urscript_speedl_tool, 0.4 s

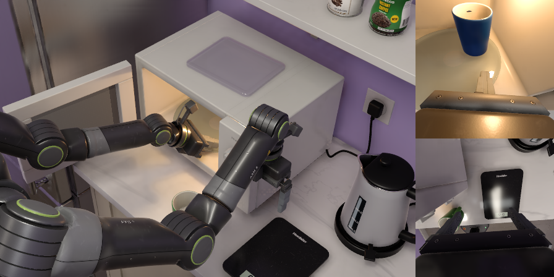R 130 1010 897, 0 100 0, 71 0 -71, 110. L 28 1132 1184, 72 58 38, 47 1 -88, 0. Camera 1199, 1 69 73, 100 -1 0

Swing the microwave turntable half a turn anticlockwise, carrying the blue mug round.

speedl(in_tool([-0.001, 0.001, 0.000, 0.00, 0.00, 0.00]), a=5) # right
rq_move(0) # right
speedl(in_tool([0.034, -0.043, -0.027, 0.11, 0.00, -0.08]), a=5) # left
rq_move(255) # left
